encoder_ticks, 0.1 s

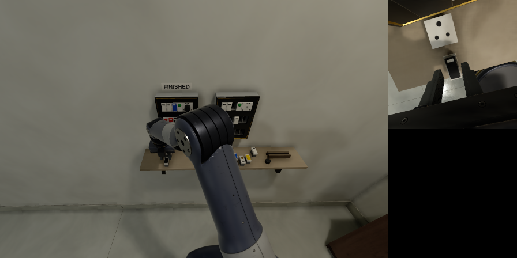R joints -34 44 73 -7 55 38, 527 287 861, 17 -1 -99, -1 -100 1, 31. Torso joints 423. Base. Camera 26 153 1459, 77 -1 -64, -2 -100 0
1662,2548,2881,1966,2677,2480,31,423,0,0,2048

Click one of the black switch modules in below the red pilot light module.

1663,2561,2886,1965,2659,2482,31,423,0,0,2048
